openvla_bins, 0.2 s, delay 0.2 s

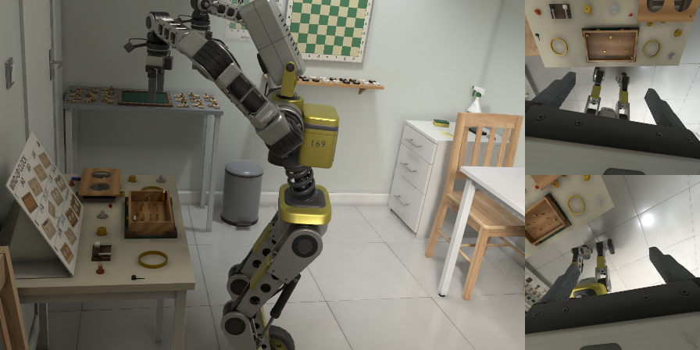R -234 -404 2022, -11 92 37, 3 -37 93, 110. L -322 -248 1700, -11 92 37, 2 -37 93, 110. Base. Camera 854, 11 -92 -37

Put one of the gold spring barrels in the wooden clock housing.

127 128 128 128 128 128 255 128 128 127 128 128 128 255 135 128 126
